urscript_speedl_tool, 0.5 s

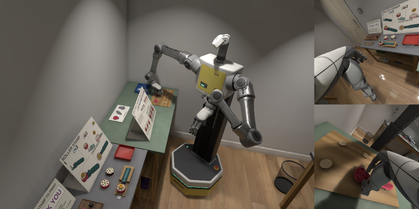R 101 1247 1973, 0 100 1, 92 0 -39, 14, tips 16 29 122, 18 72 123, 7 48 70, -11 45 62. L 323 878 1030, 0 100 0, 72 0 69, 104, tips 9 10 133, 25 -112 135, 6 -113 135, -11 -113 131. Base. Camera 1273, 4 57 82, 100 -8 0

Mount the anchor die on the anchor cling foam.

speedl(in_tool([0.000, 0.000, -0.034, 0.00, 0.00, 0.00]), a=5) # right
rq_move(255) # right
set_thumb([0.000, 0.000, 0.000]) # right
set_index([0.000, 0.000, 0.000]) # right
set_middle([0.000, 0.000, 0.000]) # right
set_ring([0.000, 0.000, 0.000]) # right
speedl(in_tool([0.000, 0.000, 0.000, 0.00, 0.00, 0.00]), a=5) # left
rq_move(0) # left
set_thumb([0.000, 0.000, 0.000]) # left
set_index([0.000, 0.000, 0.000]) # left
set_middle([0.000, 0.000, 0.000]) # left
set_ring([0.000, 0.000, 0.000]) # left
set_base([0.000, 0.000, 0.000])
